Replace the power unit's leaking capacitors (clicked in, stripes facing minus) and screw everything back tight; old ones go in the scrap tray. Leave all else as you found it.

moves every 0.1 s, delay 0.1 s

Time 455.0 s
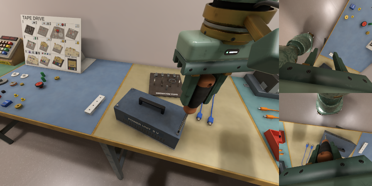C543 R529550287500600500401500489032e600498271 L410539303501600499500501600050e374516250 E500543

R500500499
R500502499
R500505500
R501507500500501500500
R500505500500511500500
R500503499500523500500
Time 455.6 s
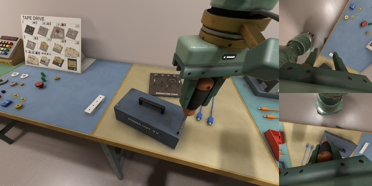C543 R529551287500600501400500491032e600499272 L410539303501600499500501600050e374516250 E500543

R499503500499538500500
R499503500499550500500e500498499
R499503500499556500500
R499503500500556500500
R499503501500556500500
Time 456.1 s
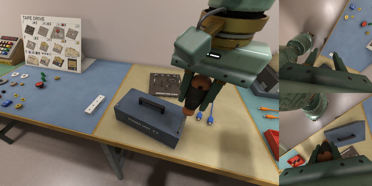C543 R529551288500600500423500564032e600498272 L410539303501600499500501600050e374516251 E500543

R500503501500557500500
R500503501500557501500
R500503501500557500500e500499499
R500503502500556500500
R500503502500556500500
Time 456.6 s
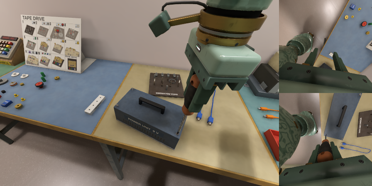C543 R528551288500600500513500599032e599498271 L410539303501600499500501600050e374515250 E500543

R501503501500557500500
R502503501500557500500
R502503501500557500500e501498498
R502503501500557500500
R502503500500557499500
